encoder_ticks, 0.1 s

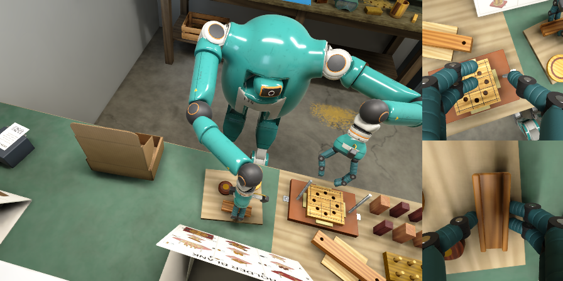R joints 87 15 -47 56 57 -98 48, 577 3 39, 0 -1 -100, 100 3 0, 34, tips 0 -25 145, 12 26 146, -12 25 146. L joints 59 81 -19 127 80 -84 128, 479 259 224, 48 -18 -86, -35 -94 0, 36, tips 0 27 145, 12 -26 146, -12 -26 146. Torso joints 444. Base. Camera 1000 -60 962, -60 -9 -80, -24 97 7
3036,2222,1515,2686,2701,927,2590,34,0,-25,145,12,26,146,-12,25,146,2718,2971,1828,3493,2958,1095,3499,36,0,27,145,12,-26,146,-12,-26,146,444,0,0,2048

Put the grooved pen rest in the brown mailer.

3065,2236,1537,2713,2718,878,2603,19,0,-11,141,12,15,143,-12,13,143,2717,2971,1828,3493,2958,1096,3499,36,0,27,145,12,-26,146,-12,-25,146,444,0,0,2048
